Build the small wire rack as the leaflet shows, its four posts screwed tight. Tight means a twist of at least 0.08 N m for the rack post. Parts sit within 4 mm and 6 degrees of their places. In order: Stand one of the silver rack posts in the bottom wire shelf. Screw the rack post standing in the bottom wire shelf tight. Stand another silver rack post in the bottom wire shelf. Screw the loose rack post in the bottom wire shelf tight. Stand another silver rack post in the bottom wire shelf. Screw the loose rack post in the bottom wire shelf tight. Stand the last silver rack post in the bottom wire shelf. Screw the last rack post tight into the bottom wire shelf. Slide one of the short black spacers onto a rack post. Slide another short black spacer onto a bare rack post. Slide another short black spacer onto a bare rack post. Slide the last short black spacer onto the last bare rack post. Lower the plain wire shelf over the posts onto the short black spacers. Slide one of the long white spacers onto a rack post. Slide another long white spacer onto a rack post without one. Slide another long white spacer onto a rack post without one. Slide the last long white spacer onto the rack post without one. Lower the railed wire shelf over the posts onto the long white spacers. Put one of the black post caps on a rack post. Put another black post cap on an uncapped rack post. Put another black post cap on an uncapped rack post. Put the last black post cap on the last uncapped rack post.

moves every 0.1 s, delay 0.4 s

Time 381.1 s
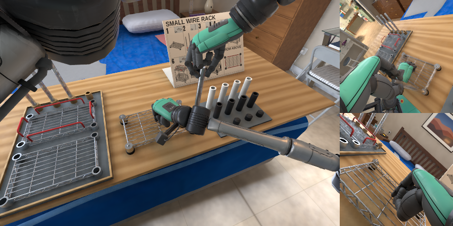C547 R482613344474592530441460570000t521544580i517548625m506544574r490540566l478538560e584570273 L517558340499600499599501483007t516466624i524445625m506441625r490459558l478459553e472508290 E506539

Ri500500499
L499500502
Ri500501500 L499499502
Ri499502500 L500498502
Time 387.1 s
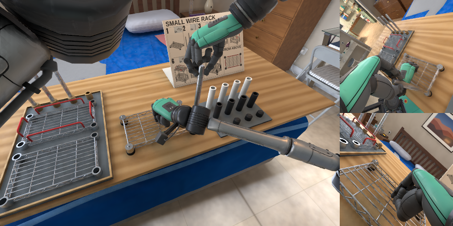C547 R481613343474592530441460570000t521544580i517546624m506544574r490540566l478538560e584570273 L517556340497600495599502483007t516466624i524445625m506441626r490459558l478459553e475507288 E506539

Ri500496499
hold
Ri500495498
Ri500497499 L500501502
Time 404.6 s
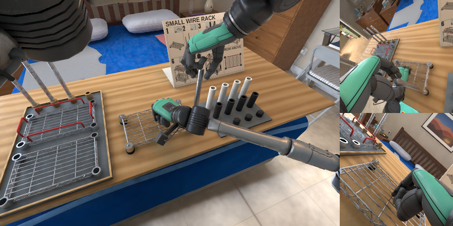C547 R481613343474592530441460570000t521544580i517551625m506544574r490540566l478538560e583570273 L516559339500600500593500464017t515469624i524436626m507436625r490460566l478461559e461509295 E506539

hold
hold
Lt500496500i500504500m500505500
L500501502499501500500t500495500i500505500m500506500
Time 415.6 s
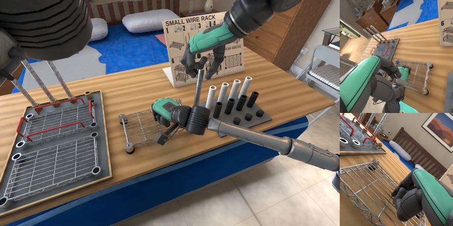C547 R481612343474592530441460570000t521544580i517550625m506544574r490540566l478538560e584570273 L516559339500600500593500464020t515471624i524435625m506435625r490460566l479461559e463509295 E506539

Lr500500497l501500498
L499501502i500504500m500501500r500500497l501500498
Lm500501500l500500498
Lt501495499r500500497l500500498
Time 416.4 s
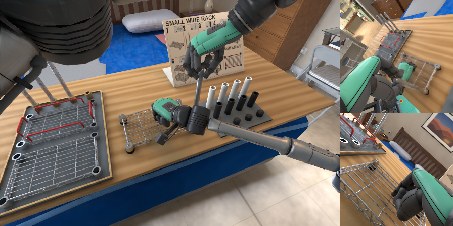C547 R482613343474592530441460570000t521544580i517551625m506544574r490540566l478538560e584570273 L517559339500600500599500483010t515464622i523439625m506440623r490460561l479460555e470508292 E506539

L499502502500502500500i499506498r500499499l500499499
Ri500500499 L499502502500504500500t501491497l500499499
L499502502500509500500r500499499
Ri500499499 L499502502499518500500r500499499e482500507
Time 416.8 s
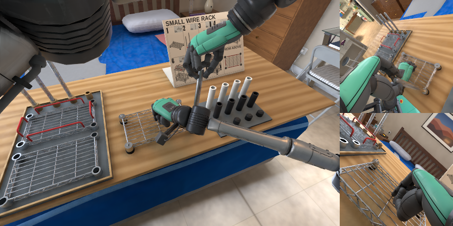C547 R481613343474592530441460570000t521544580i517551625m506544574r490540566l478538560e584570273 L516559339499600500599500483009t515464623i523439625m506441623r490459558l478459552e469508292 E506539

L499501502499529499500r500498499e469503512
L498501503500542499500e459492509
L498501503500551499500e455481503
L498501503500556500500
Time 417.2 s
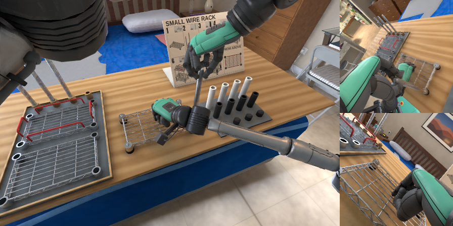C547 R481613343474592530441460570000t521544580i517552626m506544574r490540566l478538560e584570273 L516559339499600500597501476008t515464623i523439625m506442624r490458556l478458551e468507292 E506539

Ri500498499 L498501503499557500500
L498501503499557499500
L498502504499557499500
Ri500498499 L498502504500557499500
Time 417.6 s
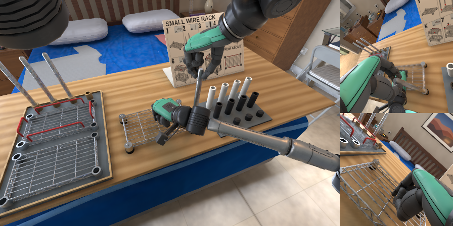C547 R482613343474592530441460570000t521544580i517552626m506544574r490540566l478538560e584570273 L516559339499600500571501430008t516464623i523439625m506443624r490457556l478458551e453504296 E506539

L499502504500557499500e456519498
L499501504499556499500
L500501504499555499500
L500502505499553499500
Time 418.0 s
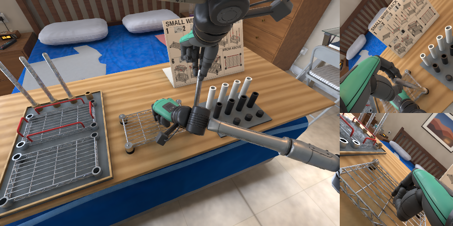C547 R482613344474592530441460570000t521544580i517551625m506544574r490540566l478538560e584570273 L516559339499600500500500400008t516464623i523439625m506443624r490457556l478458551e432505297 E506539

L500502505499552499500
L500502504499553499500
L501502504499554499500e524524511
L501502504498555499500e536518511
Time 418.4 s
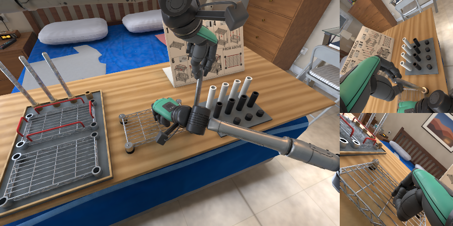C547 R482613343474592530441460570000t521544580i517551625m506544574r490540566l478538560e584570273 L516559339499600501429500430008t516464623i523439625m506442624r490457556l478458551e417513296 E506539

L501501504498556500500e551511511
L502502503498549500500e552505507
L502501502499538500500t500493498
L500501501499521500500t500497499i500503499m500501499
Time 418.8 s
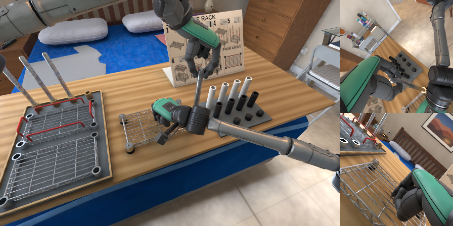C547 R482613343474592530441460570000t521544580i517550625m506544574r490540566l478538560e584570273 L516559340500600502400500496008t516464623i523439625m506442624r490457556l478458551e420525300 E506539

Ri500500499 L500501501499506500500t500501500i500499500m500499500
L499501502499490500500e488497500
L499501502500477500500t500501500i500498500m500498500
L498501502500463501500t500501500i500498500m500497500
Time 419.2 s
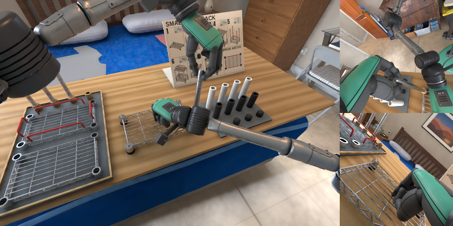C547 R481613344474592530441460570000t521544580i517550625m506544574r490540566l478538560e583570273 L516559340501600501419500559008t516464623i523439625m506442624r490457556l478458551e438528303 E506539

L498501502500451500500i500498500e453492493
L498501501500446500500t500501500i500499500
L498501500500445499500t500503501m500497501r500501502l500500503
Ri500501500 L500501500500446499500t499504501m500496501r500502506l501502505e477470487
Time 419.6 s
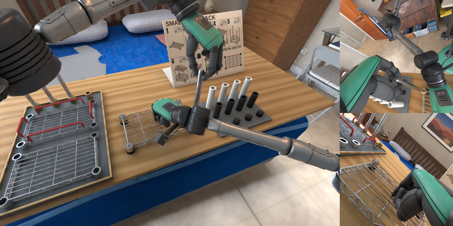C547 R482613343474592530441460570000t521544580i517550625m506544574r490540566l478538560e584570273 L516559340501600501415500552011t516465623i523437625m506441624r490457556l478458551e436527302 E506539

L500500501500447499500t499504501r500502504l501502506
L500500501500448500500m500498501r500502506l500501503
L500501501499447500500t500502500r500501505l500500502e515468494
L500501501500445500500t500501500l500500502
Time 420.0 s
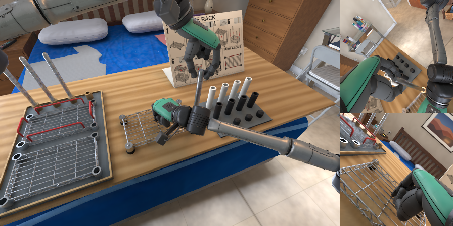C547 R482613344474592530441460570000t521544580i517550625m506544574r490540566l478538560e584570273 L516559340499600501401499484015t516467623i523435625m506438624r490457556l478458551e419522299 E506539

L500501502500444500500e539472498
L501500501500443501500r500500501
L501500502500442501500
L501501501500442501500l501501501e556492499
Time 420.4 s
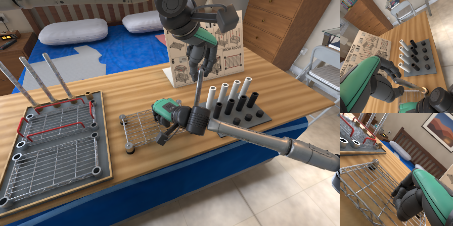C547 R482613344474592530441460570000t521544580i517551625m506544574r490540566l478538560e584570273 L515559340500600500437500422020t515471624i523435625m506435625r490460564l478460557e418509295 E506539

L501501501499442501500
L501501501499442501500
L502501501499443501500e551526503
L502501501499448501500t500499500m500501500e545534504
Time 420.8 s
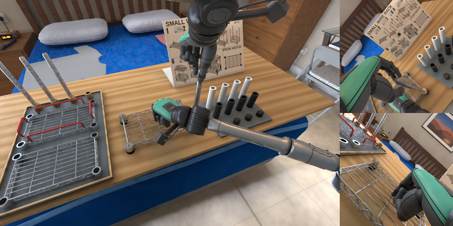C547 R482613344474592530441460570000t521544580i517551625m506544574r490540566l478538560e584570273 L516559339500600501511501401021t515471624i523435625m506435625r490460566l478460559e435500295 E506539

L501503500498458501500t500495499i500502500m500503499r500500499l500500499e537521497
L500503500498469501500t500499500i500499500m500501500r499500500l500500501e529505490
L500500501500481500500t500495499i500502500m500503499r500500499l500500499
L500501501500491500500t500502500i500500501m500499500r500500501l500500501e511498495
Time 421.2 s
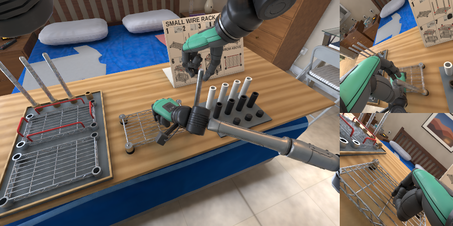C547 R482613344474592530441460570000t521544580i517551625m506544574r490540566l478538560e584570273 L516559340500600501579501439021t515471624i523435625m506435625r490460566l479461559e456503295 E506539

Li500501500m500499500
Lt500503501
L500501502499500500500
hold
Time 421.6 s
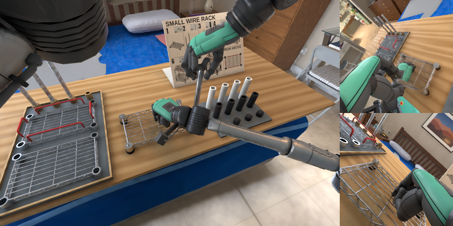C547 R482613344474592530441460570000t521544580i517551625m506544574r490540566l478538560e584570273 L516559339500600500598500481017t515468624i523436625m506437625r490460566l479461559e468508293 E506539

hold
Lt500495500i500504500m500504500
Ri500499499 L500501502500501500500
Lt500495500i500504500m500504500
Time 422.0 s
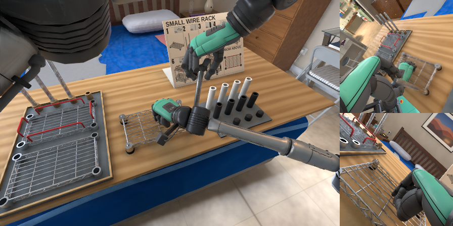C547 R482613344474592530441460570000t521544580i517551625m506544574r490540566l478538560e584570273 L516559339499600500599501483019t515471624i523437625m506436625r490460566l479461560e469508292 E506539

L499501502500502500500t500495500i500499500m500504500
L499501502500504500500t500501500i500499500m500504500
L499501502500508500500t500501500m500504500e491500504
L499501502499516500500m500505500e482502507
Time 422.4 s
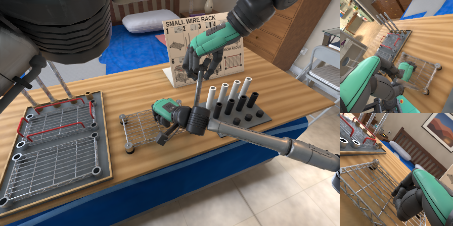C547 R482613344474592530441460570000t521544580i517551625m506544574r490540566l478538560e584570273 L516559339499600500598501483012t515467624i524439625m506439625r490460566l479461560e470508292 E506539

L499501502499526499500t500494498i500502499m500501499r500500499l500500499e474502511
L499501503500539499500t500491498i500503499m500501499r500500497l500500497
L498501503500550499500t500490497i500504499m500501498l501500497
Ri500499499 L498500502500555499500t500491498i499504499m500502499r500500497
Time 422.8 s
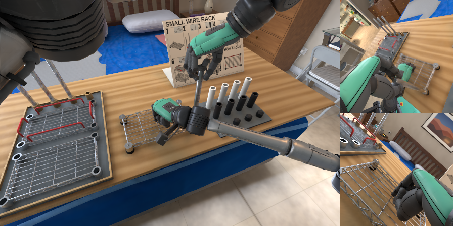C547 R482613344474592530441460570000t521544580i517551625m506544574r490540566l478538560e584570273 L516559339499600500597501475011t515467625i524438625m506443625r490460566l479461560e468508292 E506539

L498501502499556499500t501490497i499505499m500503498r500500497l501499497
L498501503500557500500t501489497i499506498m500504498r500500497
L498501504500557500500t501488496i499507498r500500497l500500498
L499501504500557499500m500504498r500500497l500500498e450512498
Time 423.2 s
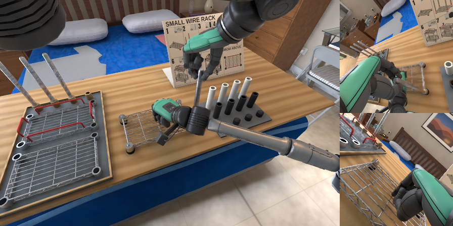C547 R482613344474592530441460570000t521544580i517551625m506544574r490540566l478538560e584570273 L516559339499600500567501426008t515465624i524439625m506444625r490460564l479461557e454506296 E506539

L499501503499557499500l500500498
L499501503499556499500r500499498l500499498
L500501504499555499500r500499498l500499498
L500501504499553499500
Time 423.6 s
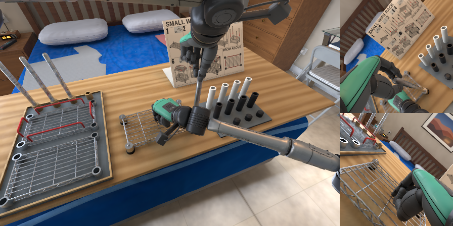C547 R482613344474592530441460570000t521544580i517551625m506544574r490540566l478538560e584570273 L516559339499600501493501400007t516464624i524439625m506444624r490460560l479460554e432507297 E506539

L500501504499552499500
Ri500501500 L501501504500553499500t500488496r499499499l500499499
L501501504500554499500e523522511
L501501504500555500500e535516511
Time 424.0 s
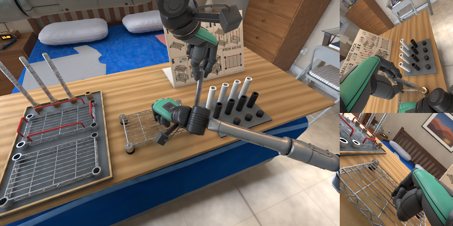C547 R482613344474592530441460570000t521544580i517550625m506544574r490540566l478538560e584570273 L516559340499600501425500434007t516464624i524439625m506444624r491459557l479459552e417515297 E506539

L501501503500556500500i498508497m499503499r500498499e547510511
L501501502499551500500
Ri500501500 L501501502499541500500t500489496m500503499e547497504
L500501502500525500500t500495498i500504499m500501499r500501500
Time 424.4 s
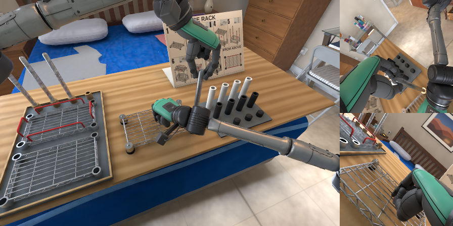C547 R482613344474592530441460570000t521544580i517550625m506544574r490540566l478538560e584570273 L516559340500600501400500501006t516463624i524439625m506445624r490459556l478458551e420526300 E506539

L499500502501509501500t501500500i501500500m500499500
Ri500501500 L499500502500493501500t500501500i500499500m500498500
L498501502500480501500t500501500i500498500m500498500
L498501502500466501500t500502500i500497500m500497500e460498496
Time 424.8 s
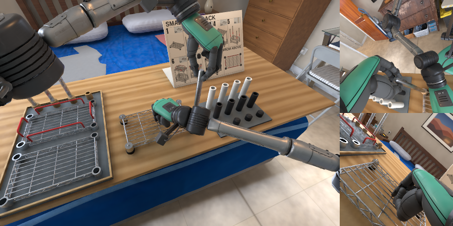C547 R482613343474592530441460570000t521544580i517550625m506544574r490540566l478538560e584570273 L516559340501600500421501561006t515464624i523439625m506445624r490457556l478458551e438528303 E506539

L498501501500453501500t500503500i500496500m500496500
Ri500501500 L498501501500447500500t500505500i500496500m500494501r500501504l500500503e452486489
L498501501500445499500i500499500m501494501l500501503
L499501501500446499500t500503500i500501500r500501507l501502506
